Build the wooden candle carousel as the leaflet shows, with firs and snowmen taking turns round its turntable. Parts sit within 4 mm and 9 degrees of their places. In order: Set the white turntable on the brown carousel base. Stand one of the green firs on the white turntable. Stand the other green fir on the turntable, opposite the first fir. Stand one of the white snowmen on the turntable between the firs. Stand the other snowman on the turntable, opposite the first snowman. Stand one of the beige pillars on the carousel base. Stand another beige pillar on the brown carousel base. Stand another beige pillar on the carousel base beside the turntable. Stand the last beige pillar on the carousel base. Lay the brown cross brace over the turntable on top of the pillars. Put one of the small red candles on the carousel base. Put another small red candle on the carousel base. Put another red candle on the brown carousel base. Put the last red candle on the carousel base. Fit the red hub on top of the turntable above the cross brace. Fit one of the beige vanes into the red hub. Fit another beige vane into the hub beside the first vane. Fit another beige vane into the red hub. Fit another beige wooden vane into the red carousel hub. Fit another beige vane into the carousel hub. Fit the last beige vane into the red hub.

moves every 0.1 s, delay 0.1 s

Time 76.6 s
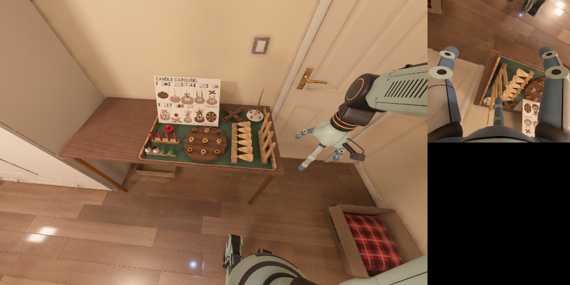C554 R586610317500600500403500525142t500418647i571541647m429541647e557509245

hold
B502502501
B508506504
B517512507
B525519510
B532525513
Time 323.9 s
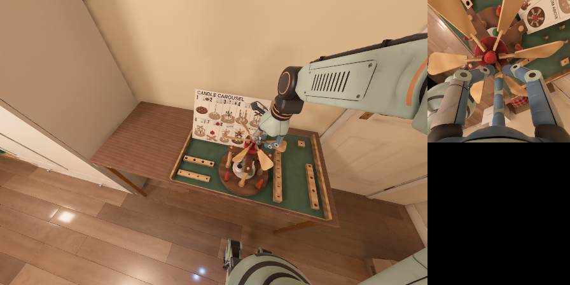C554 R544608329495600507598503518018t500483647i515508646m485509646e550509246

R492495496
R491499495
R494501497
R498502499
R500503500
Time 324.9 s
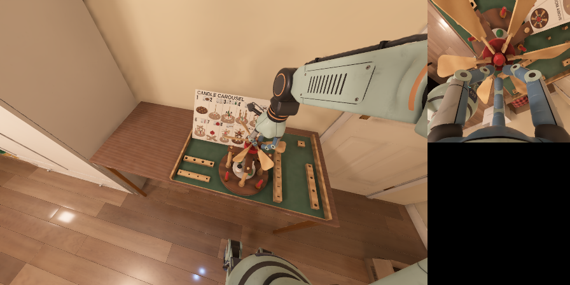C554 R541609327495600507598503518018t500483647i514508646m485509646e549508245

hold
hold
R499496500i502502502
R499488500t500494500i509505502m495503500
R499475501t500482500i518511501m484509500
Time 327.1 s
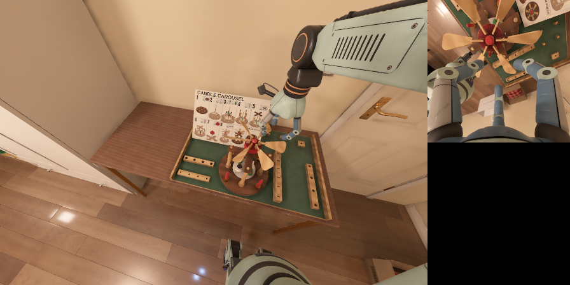C554 R551593327500600500596500527060t500462647i533519647m467519646e551508244

R525528494500494500500
R513525497500497499500
R504522499
R500516500
R499512500
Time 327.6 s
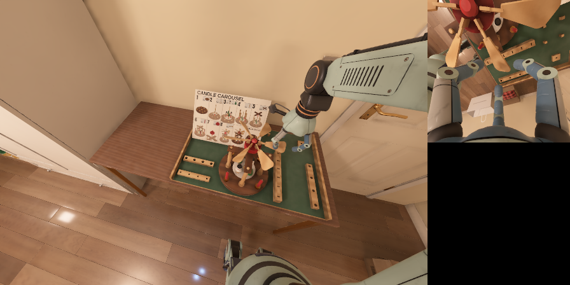C554 R562607325500600499593500536060t500462647i533519647m467519646e553509246

R499507498500502500500
R499502496500503500500
R499500496501504500500
R498500496501505500500
R499500497500504500500
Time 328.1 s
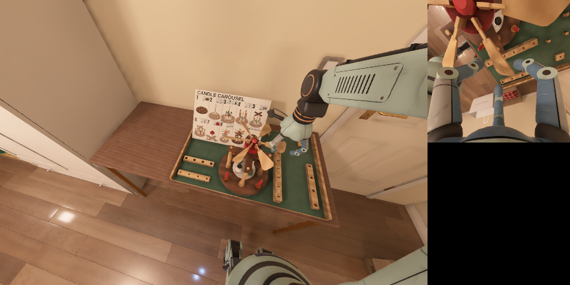C554 R562611323500600500595500532060t500462647i533519647m467519646e553509246

R499500498
R499500499500502500500
R499499498500503500500
hold
R500500498500502500500
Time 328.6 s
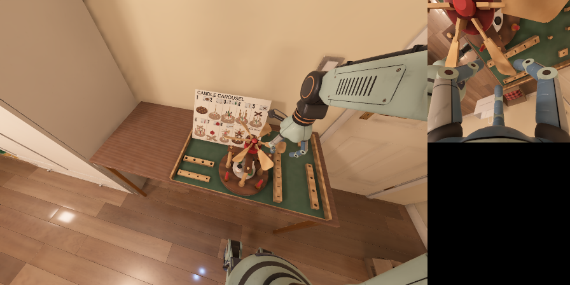C554 R561610322500600500596500526060t500462647i533519647m467519646e552508245

R499501498500503500500
R499500498
hold
hold
hold
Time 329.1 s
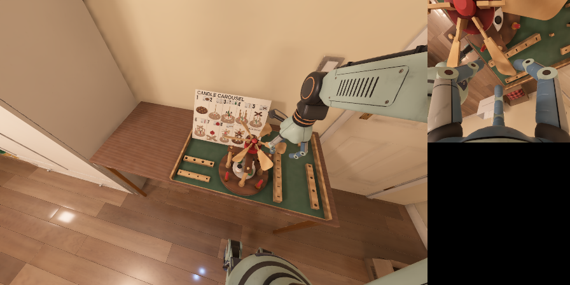C554 R561610321500600500597500523060t500462647i533519647m467519646e552508244

R500500500500501500500
hold
R500500499500501500500
hold
hold
hold
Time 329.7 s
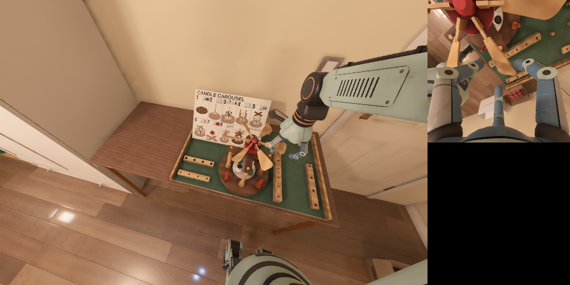C554 R561610321500600500598500522060t500462647i533519647m467519646e552508244

hold
R500495501
R501489503
R502483505
R501479506
R494476505
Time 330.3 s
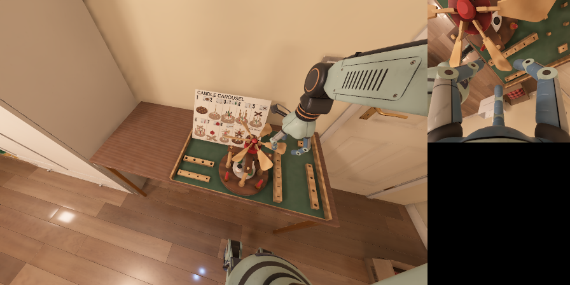C554 R561603323500600500598500522060t500462647i533519647m467519646e552508243

R486475505
R473473508
R462474511
R460478512
R465484510
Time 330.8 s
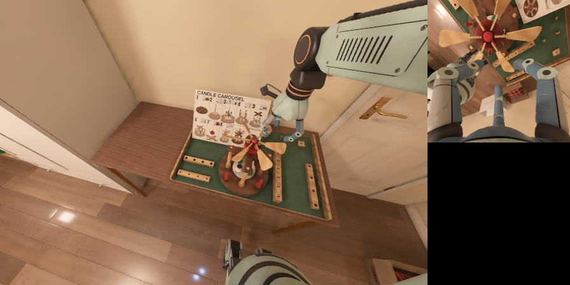C554 R548591327501600500598499522060t500462647i533519647m467519646e550507242

R475489507
R485494504
R493498502
hold
hold
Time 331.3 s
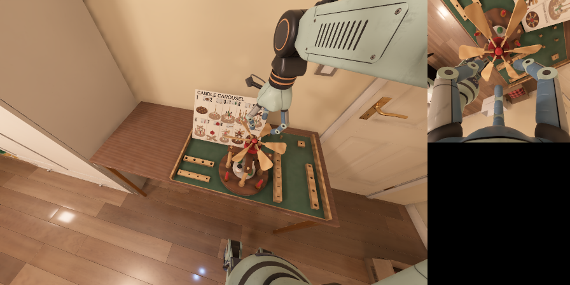C554 R538586330500600500598500522060t500462647i533519647m467519646e548508245

R500500500
hold
hold
hold
hold
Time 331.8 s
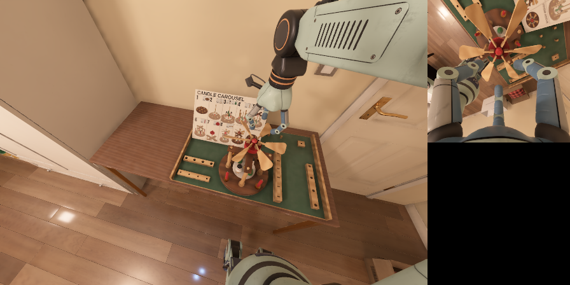C554 R538586330500600500598500522060t500462647i533519647m467519646e548508245

hold
hold
hold
hold
hold
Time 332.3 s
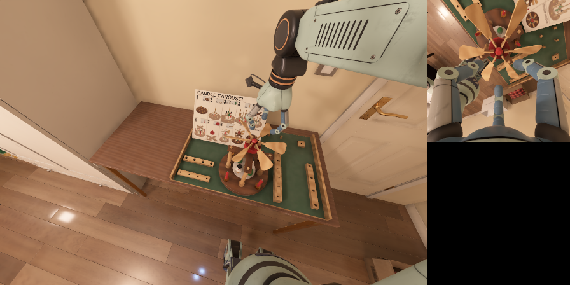C554 R538586330500600500598500522060t500462647i533519647m467519646e548508245

done
